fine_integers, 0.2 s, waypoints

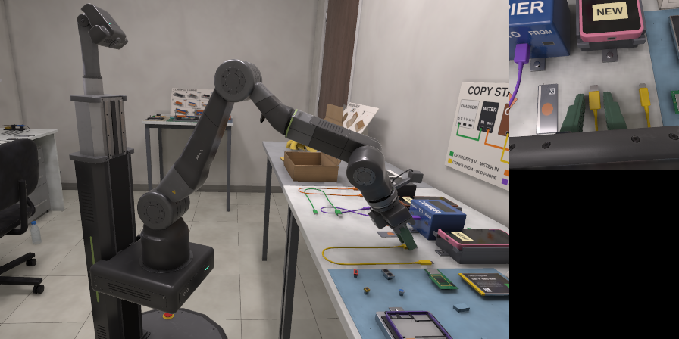R 731 25 19, 53 24 -81, 41 -91 -1, 25. Base. Camera 596 -755 382, -31 91 -27, 94 33 4
73094,2497,1922,-28069,-6021,-8983,2472,0,0,0

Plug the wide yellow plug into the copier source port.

73297,2527,1649,-28063,-6021,-9010,2472,-8,-2,2
